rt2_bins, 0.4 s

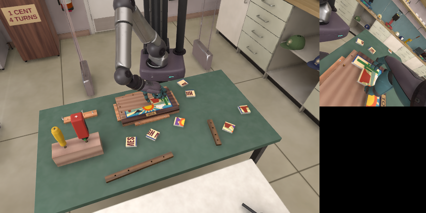R 418 -11 902, -5 15 -99, -27 95 16, 58, tips 15 10 125, 24 84 125, 7 83 125, -10 41 66, -22 39 59. Base. Camera 1212 -4 1675, -69 1 -73, 2 100 0

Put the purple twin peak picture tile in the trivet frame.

0 181 178 129 112 125 68 101 128 128 128 128 128 128 128 128 128 128 128 128 128 128 128 128 128 128
